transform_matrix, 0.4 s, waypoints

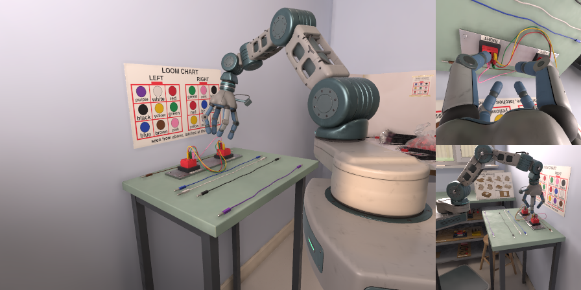R 445 -449 974, 24 15 -96, 82 50 28, 72, tips 0 -59 162, 32 0 158, 0 32 158, -32 0 158. Base. Camera 238 434 1120, 22 -95 -22, -98 -22 -4
matrix: -0.517 0.821 0.242 0.445 0.856 0.496 0.147 -0.449 0.001 0.283 -0.959 0.974; gripper: 0.072; thumb: 0.000 -0.059 0.162; index: 0.032 0.000 0.158; middle: 0.000 0.032 0.158; ring: -0.032 0.000 0.158
base: 0.000 0.000 0.000

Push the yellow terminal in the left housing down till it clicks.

matrix: -0.109 0.983 0.149 0.476 0.992 0.117 -0.042 -0.397 -0.059 0.143 -0.988 0.994; gripper: 0.044; thumb: 0.000 -0.032 0.158; middle: 0.000 0.032 0.157
